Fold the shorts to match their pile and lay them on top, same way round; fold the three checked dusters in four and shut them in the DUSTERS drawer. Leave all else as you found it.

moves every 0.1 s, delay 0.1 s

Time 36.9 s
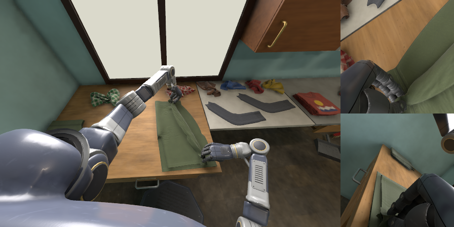C552 R545654288452588501412452501000t514536623i521547625m503546625r487547622l472549609e570638222 L506654389465593491410464477000t515460624i520444626m505446625r487451621l472449609e463592323 E518552

R497506497500500495500 L498505498500500499500
R498503498499500497500 L499502499
hold
R500502499
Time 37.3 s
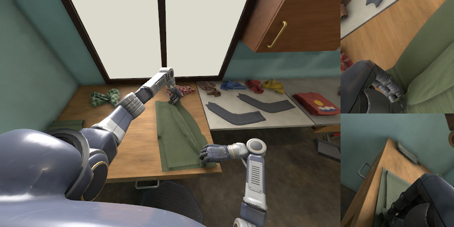C552 R544656287458591501409458501000t514536623i522547625m503546625r487547622l472549609e567638221 L506656388466594491409465477000t515460624i520444626m505446625r487451621l472449609e462594323 E518552

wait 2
Rt505532485i497480490 Lt505465481i499522490
R500501499500500501500t504524491i498488494m502496497r500503500l499504500 Lt503474487i500516493m500506496r500497501l500497500
Rt502509497i500505500m501506499r500508500l499509500 Lt501493496i500504497m499499498r500491501l501494500
Rt501497501i500508500m501512501r500511500l500514500 Lt499506500i499496499m499493500r500487501l500491500
R500501499t502494502i501512500m501513500r500509500 Lt499509500i498494499m500493500
